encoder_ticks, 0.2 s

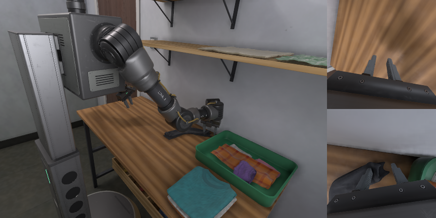R joints 32 11 9 61 -54 -75 26, 635 -329 26, 26 8 -96, 28 -96 0, 54. L joints 20 32 -68 129 49 -103 -57, 398 183 100, 37 0 -93, -92 -18 -36, 30. Torso joints 849. Base. Camera -249 -751 585, 66 62 -41, 70 -71 5
2416,2178,2148,2744,1433,1199,2339,54,2275,2409,1272,3516,2606,875,1404,30,849,0,0,2048

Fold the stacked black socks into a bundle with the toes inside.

2426,2177,2172,2712,1420,1207,2330,54,2275,2409,1272,3516,2606,875,1404,30,849,0,0,2048
